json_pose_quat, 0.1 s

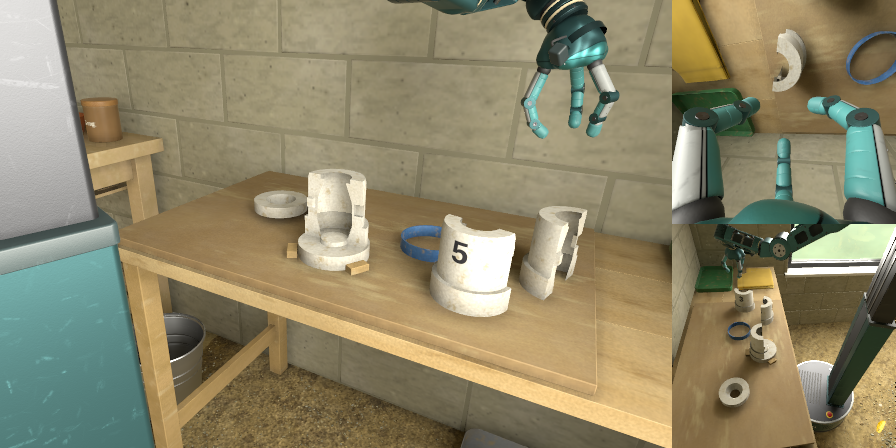R 622 -144 291, 14 -13 -98, 32 94 -8, 64, tips 0 -41 152, 35 20 152, -35 20 152. Base. Camera -148 -420 412, 63 67 -38, 73 -68 2
{"arm": {"position": [0.622, -0.144, 0.291], "rotation": [0.079, 0.159, 0.983, -0.055], "gripper": 0.064, "thumb": [0.000, -0.041, 0.152], "index": [0.035, 0.020, 0.152], "middle": [-0.035, 0.020, 0.152]}, "base": [0.000, 0.000, 0.000]}

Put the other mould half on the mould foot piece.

{"arm": {"position": [0.622, -0.144, 0.286], "rotation": [0.079, 0.158, 0.983, -0.054], "gripper": 0.065, "index": [0.035, 0.021, 0.152], "middle": [-0.035, 0.021, 0.152]}}
